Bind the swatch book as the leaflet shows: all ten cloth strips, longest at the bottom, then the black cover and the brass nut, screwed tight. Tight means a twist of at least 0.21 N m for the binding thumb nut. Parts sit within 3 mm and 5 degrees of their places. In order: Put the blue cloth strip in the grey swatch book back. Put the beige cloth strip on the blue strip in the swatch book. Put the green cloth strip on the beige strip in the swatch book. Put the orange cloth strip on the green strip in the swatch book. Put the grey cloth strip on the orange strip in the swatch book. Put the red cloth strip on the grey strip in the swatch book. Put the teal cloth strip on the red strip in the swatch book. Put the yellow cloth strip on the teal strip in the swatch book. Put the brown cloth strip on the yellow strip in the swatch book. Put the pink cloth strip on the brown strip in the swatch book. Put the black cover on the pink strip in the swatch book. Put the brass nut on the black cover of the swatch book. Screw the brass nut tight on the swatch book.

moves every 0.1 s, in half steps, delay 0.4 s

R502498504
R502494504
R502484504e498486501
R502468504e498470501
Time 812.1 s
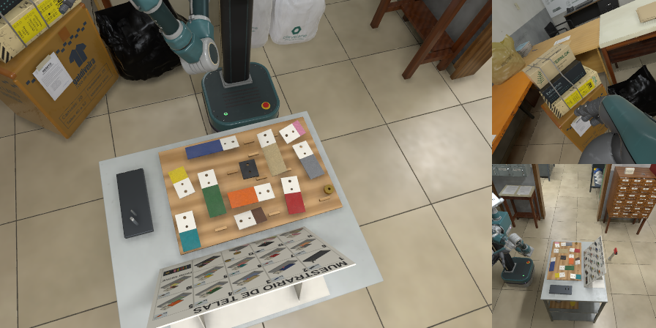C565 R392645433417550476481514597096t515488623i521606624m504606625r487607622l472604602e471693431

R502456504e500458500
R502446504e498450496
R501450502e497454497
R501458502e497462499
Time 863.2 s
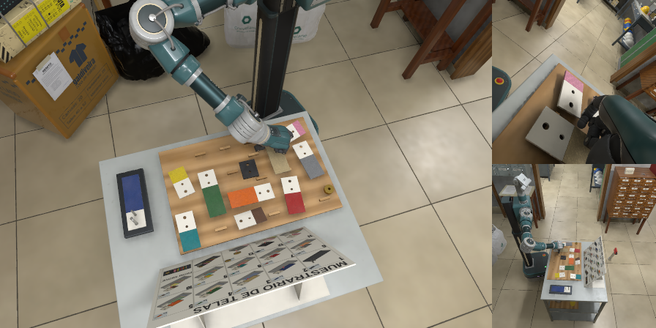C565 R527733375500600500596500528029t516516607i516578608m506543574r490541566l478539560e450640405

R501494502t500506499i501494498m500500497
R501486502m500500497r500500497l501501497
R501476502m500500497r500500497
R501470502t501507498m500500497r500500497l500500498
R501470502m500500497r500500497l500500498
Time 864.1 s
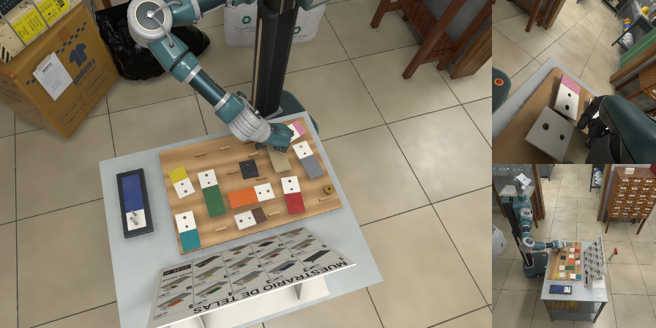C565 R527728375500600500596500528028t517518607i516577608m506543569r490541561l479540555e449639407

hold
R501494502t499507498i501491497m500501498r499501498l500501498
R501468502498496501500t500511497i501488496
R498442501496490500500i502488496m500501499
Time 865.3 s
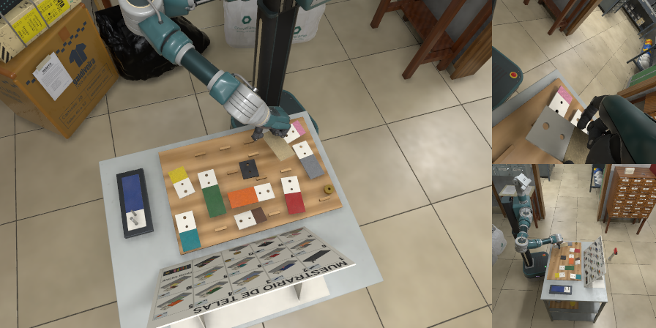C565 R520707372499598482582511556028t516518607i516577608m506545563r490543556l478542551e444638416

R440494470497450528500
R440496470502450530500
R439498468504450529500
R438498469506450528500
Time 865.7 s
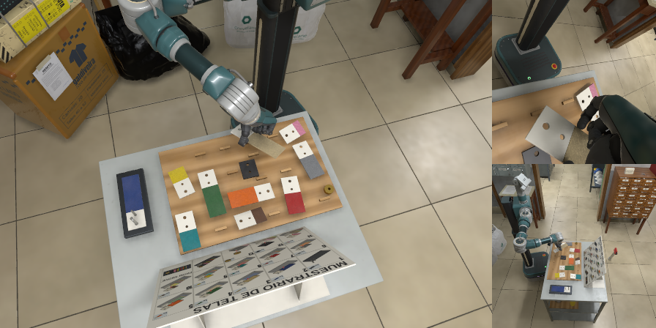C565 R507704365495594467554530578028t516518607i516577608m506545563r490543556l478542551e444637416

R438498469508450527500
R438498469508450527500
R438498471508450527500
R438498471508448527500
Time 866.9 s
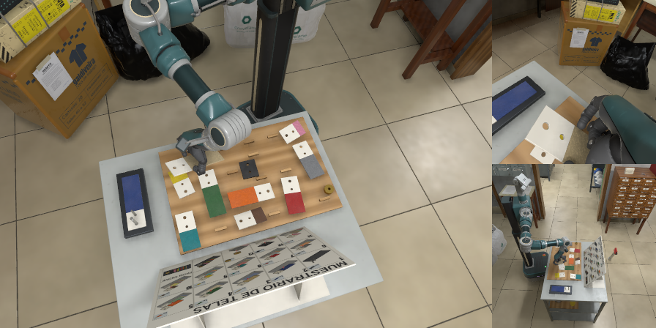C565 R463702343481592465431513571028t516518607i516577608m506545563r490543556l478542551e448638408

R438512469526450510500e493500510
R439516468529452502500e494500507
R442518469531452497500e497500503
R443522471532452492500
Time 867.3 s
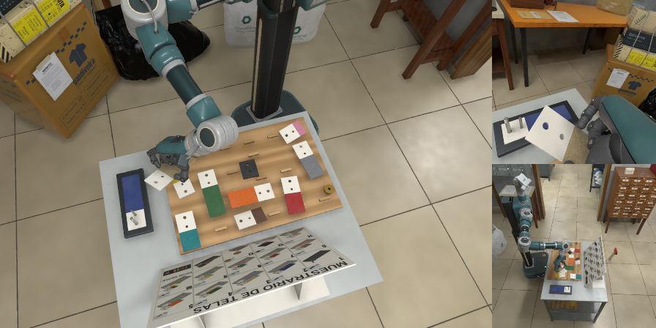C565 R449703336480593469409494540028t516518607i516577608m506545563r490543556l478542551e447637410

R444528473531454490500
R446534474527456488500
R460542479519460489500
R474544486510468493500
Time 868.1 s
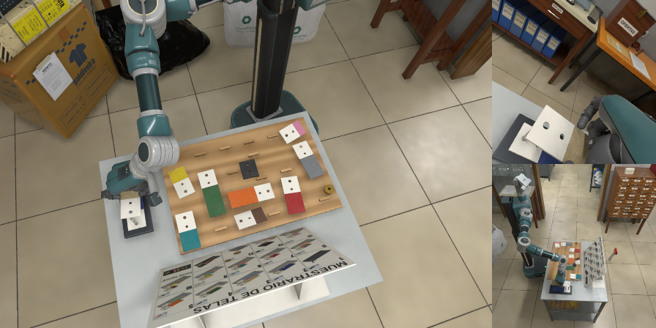C565 R428714325499600500403499476028t516518607i516577608m506545563r490543556l478542551e447637410

hold
R501498502
hold
hold
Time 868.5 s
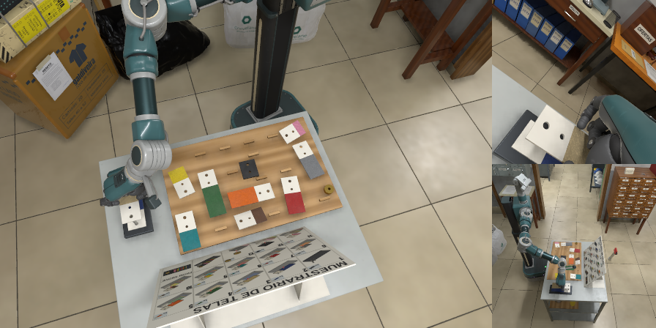C565 R427717325500600501404500471028t516518607i516577608m506545563r490543556l478542551e447637410

R501496502
hold
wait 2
R498502501504504498500
R498504501507508497500
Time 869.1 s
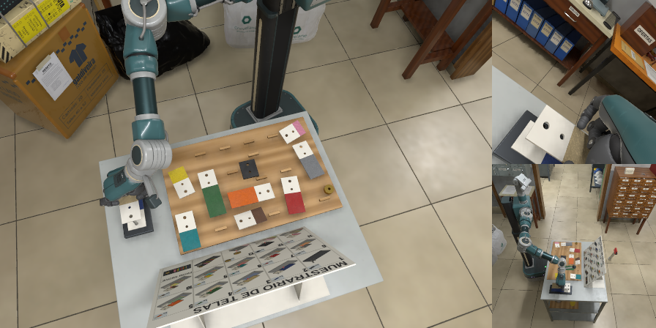C565 R427717324500600500404500471028t516518607i516577608m506545563r490543556l478542551e447637410

hold
hold
hold
hold
hold
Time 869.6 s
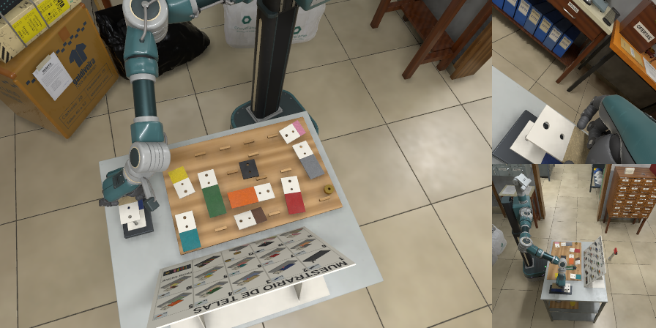C565 R426717324502600504403503474028t516518607i516577608m506545563r490543556l478542551e448638408

R501502502
R501504502
R502504504
R502504504
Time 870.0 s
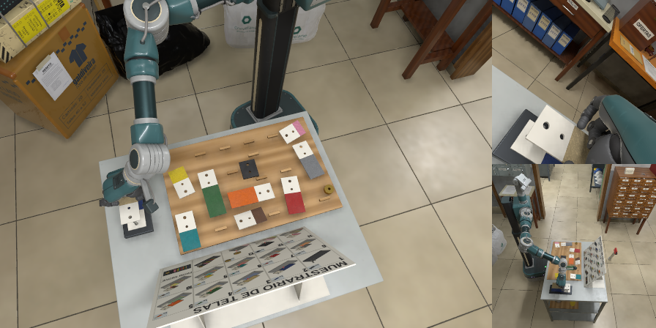C565 R426717324502600504403502475028t516518607i516577608m506545563r490543556l478542551e448638408

R502506504
R501506502
hold
hold
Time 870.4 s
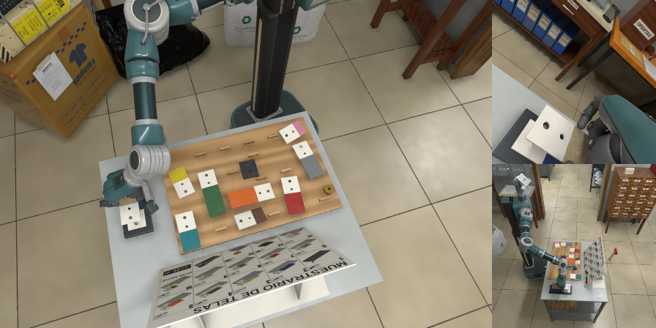C565 R426719324502600504403502474028t516518607i516577608m506545563r490543556l478542551e449638407

R502498504
hold
hold
hold
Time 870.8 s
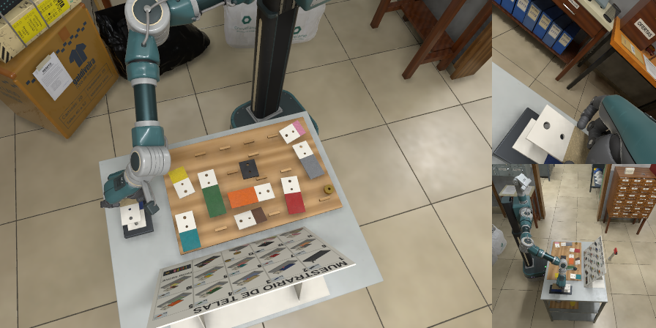C565 R426720324502600504403502474028t516518607i516577608m506545563r490543556l478542551e449639407

R503502503
R503504503
R502506504
R501506502
R501504502t501511496i501488497
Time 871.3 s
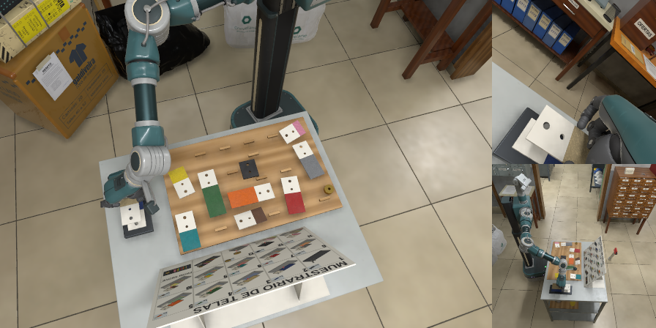C565 R426720324502600504403502475028t516518607i516577608m506545563r490543556l478542551e449639407

R502504504
R502504504
R499506503
R499514503
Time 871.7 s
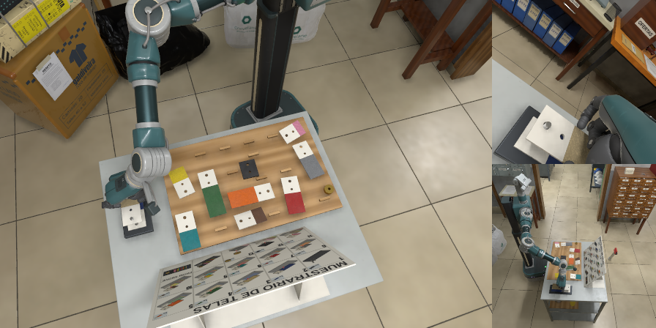C565 R426722324502600504403502474028t516518607i516577608m506545563r490543556l478542551e449639406

R499524503
R499530503t501510497i502492497
R497534503t501511498i500496500
R496546502
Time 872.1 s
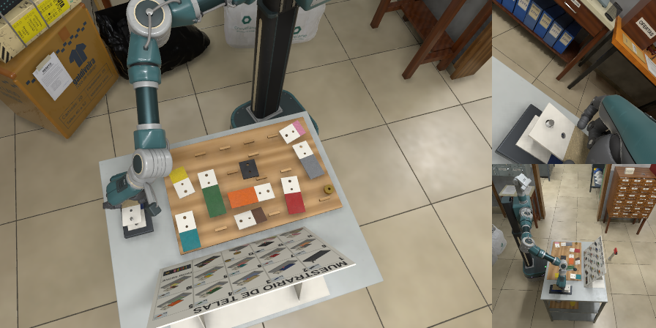C565 R427725324502600504403503474020t516522606i517568606m506545563r490543556l478542551e450639405

R498550501i500497503
R498550501
hold
Rt501507499i498501510
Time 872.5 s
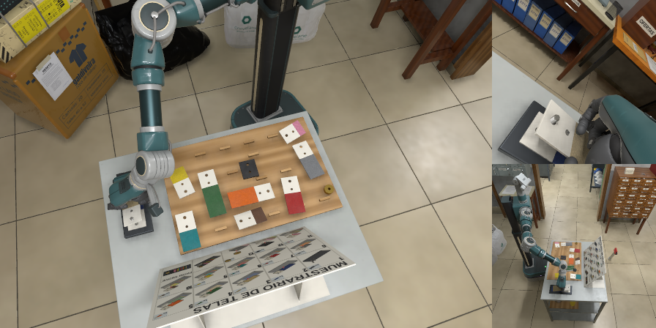C565 R427726324501600502403501475018t516522605i518566600m506545563r490543556l478542551e451640403

Rt501506499
Ri498503511
R516522502t500500505i497508518m500500502r500499502l500499501
R516514502t499489513i495521527m500499507r500496504l501499503
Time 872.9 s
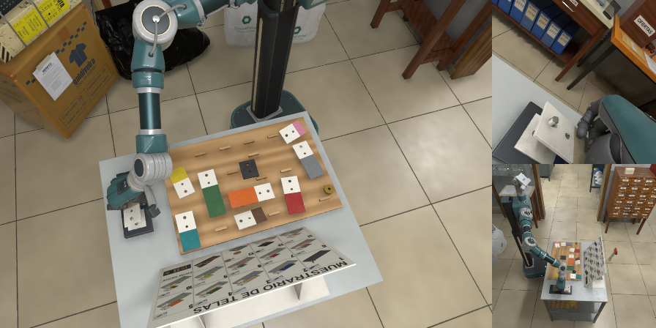C565 R424729325500600501403500476005t517531605i521557594m506545563r490543556l478542551e451641403

R515510500t497474516i494531528r500498508l501497506
R513510501t497475511i495533524m500500508r500499507l501498507
R513508501t498483505i495538522m500500505
R512508501t500494501i496542518m500500504r500500502l500500502
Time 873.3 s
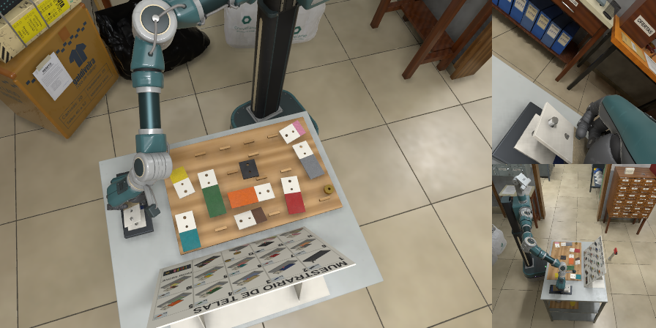C565 R425728324500600501403500476007t518528612i520557600m506544566r490541558l478541552e451641403

R509510500i496541513r500500501l500500501
R510508498t500501500i499519502
R506482504i500494500
R505474506i500490501
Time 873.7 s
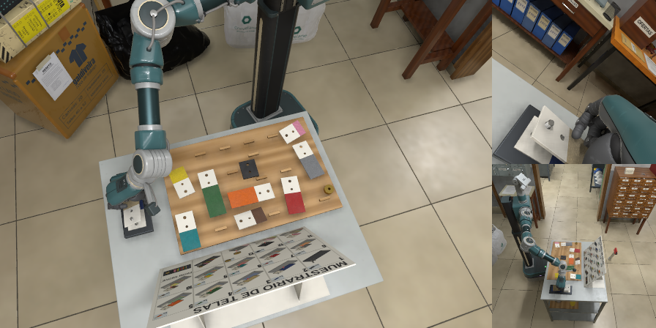C565 R425724325501600502403501475044t515503624i516580622m506544574r490540565l479539559e450640405

R502472505i500492500
R501472502t498500500
R501470502
R502468504t499500500
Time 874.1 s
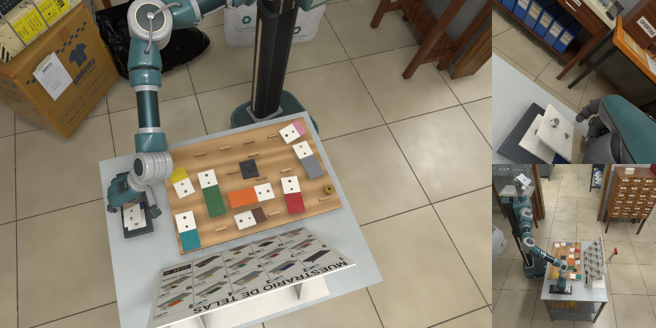C565 R427724324501600503403502474049t515504624i515593624m506544574r490540566l479539560e450639405

R502474504
R501482502
Rt501500500
R501496502
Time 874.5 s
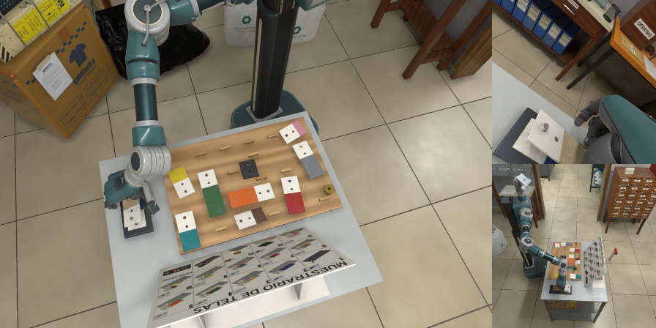C565 R426718324502600504403502474048t513504624i515589624m506544574r490540566l479539560e448638408

hold
R502498504t501500500
R501498502
R499490492
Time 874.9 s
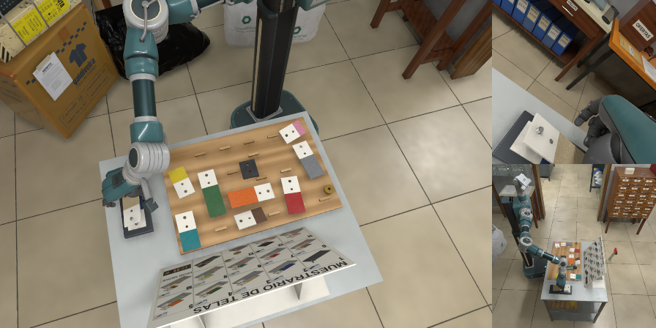C565 R426715324502600504403502474048t514504624i515589624m506544574r490540566l479539560e448638408

R495484478498500501500
R493486470496498502500
R492494464496498502500
R492498462
R492500464496500502500
R495508474
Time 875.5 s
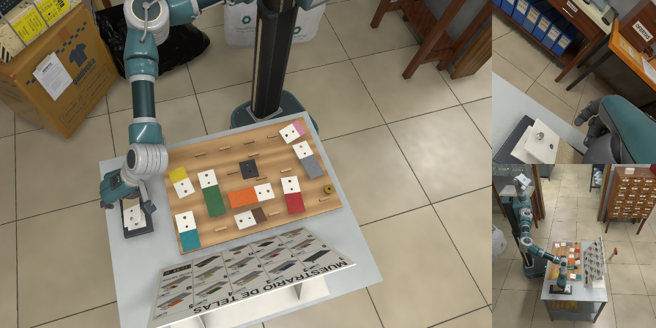C565 R425713321501600503403502474048t515504624i515589624m506544574r490540566l479539560e450639405

R498516486496498502500
R500516496
R501512502
R502508504
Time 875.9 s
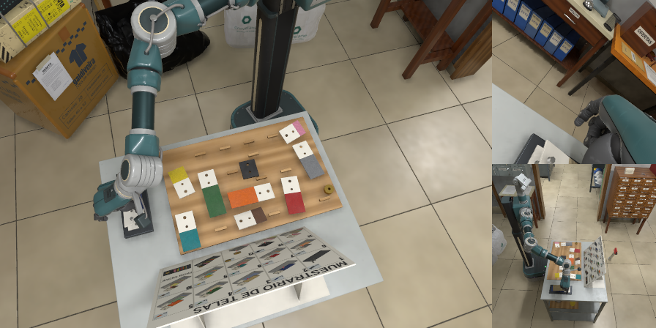C565 R423714312500600501404501474048t515504624i515589624m506544574r490540566l479539560e454642399

R502508504
R500510504
R500510504
R502510504
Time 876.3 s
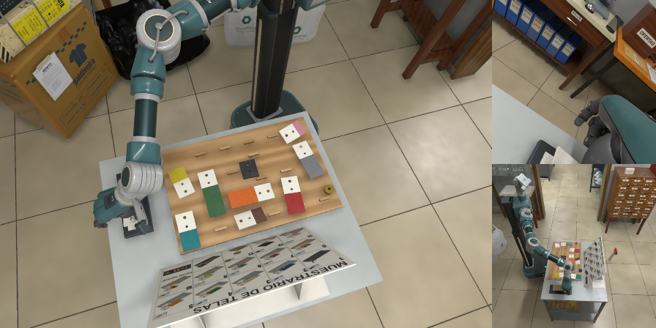C565 R423717310500600500404500473048t515504624i515589624m506544574r490540566l479539560e456643397

R502510504t497501500
R502506504
R502506504
R502506504501500502500
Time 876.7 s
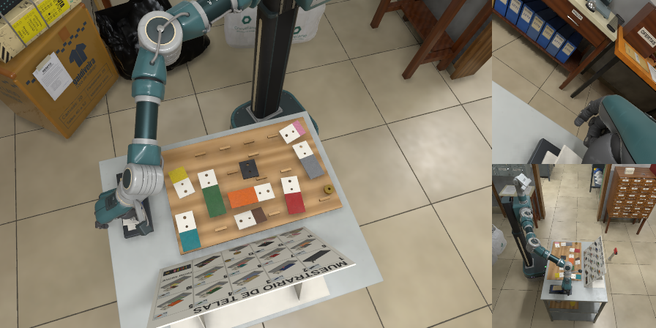C565 R423720310500600500404500473048t515504624i515589624m506544574r490540566l479539560e456643397

Rt497501499
R502502504t497502499
R502488504
R502472505t498502500
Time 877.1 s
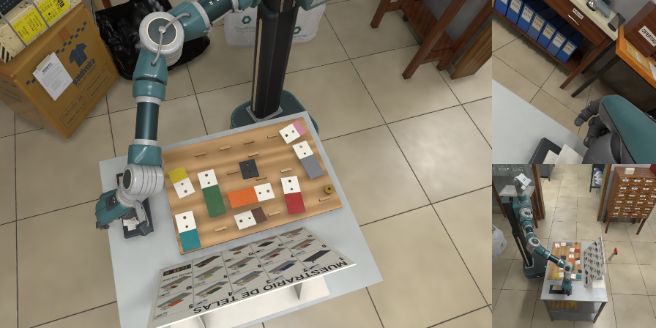C565 R423720310501600500404501473048t514503623i515589624m506544574r490540566l479539560e456644396

R512464508t503500500
R521468512t504499501
R531480515
R531492515
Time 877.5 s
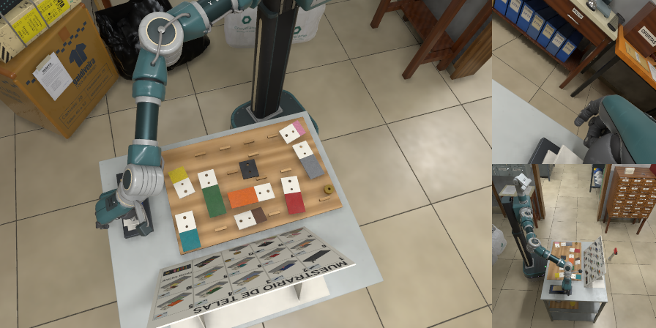C565 R423717311500600500404500473046t511505623i515589624m506544574r490540566l479539560e456643397

R520498511
hold
R502498504
hold
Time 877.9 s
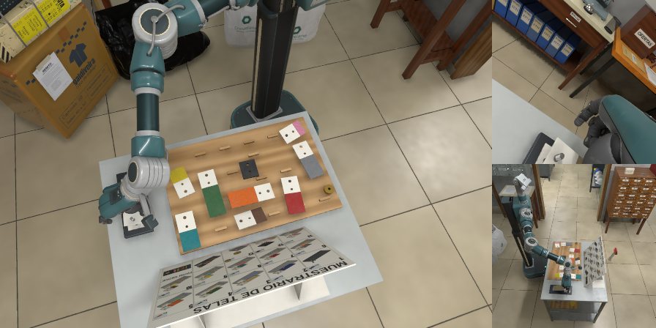C565 R429713313500600500404500473048t515504624i515589624m506544574r490540566l479539560e453641401

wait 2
Ri500501501
Rt500496500i502505501m499501511r500500503l500500501
Rt500490500i504509501m498511532r499502527l501498514
Rt500487500i505513500m498539546r497528551l499510538
Rt500489500i504508500m499559536r498556549l494542546
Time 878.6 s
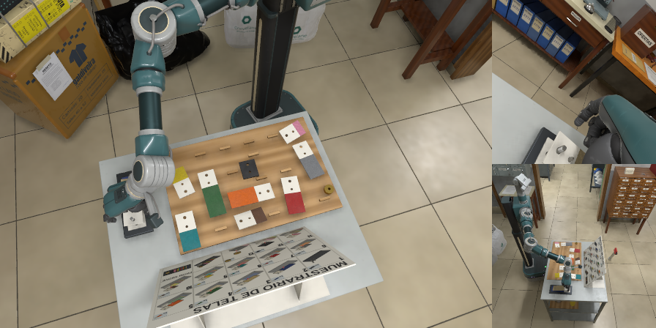C565 R429714313500600500404500473048t515504624i515590624m506544574r490540566l479539560e453641401

Rt500493499i503505499m500549515r499557525l492562526
Ri501502499m500522501r500538503l495548504
Rm500508499r500517498l499525493
Rl500510495
